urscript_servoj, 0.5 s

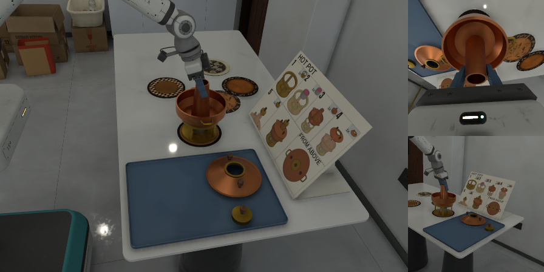R joints -11 42 85 -11 34 25, 739 106 185, 34 -4 -94, 11 99 0, 47. Torso joints 495. Camera 578 -790 771, 14 74 -65, 99 -14 6
servoj([-0.1892, 0.7294, 1.4891, -0.1888, 0.5945, 0.4407])
rq_move(146)
set_torso([0.495])

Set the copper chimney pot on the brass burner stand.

servoj([-0.1882, 0.7296, 1.4881, -0.1876, 0.5956, 0.4388])
rq_move(109)
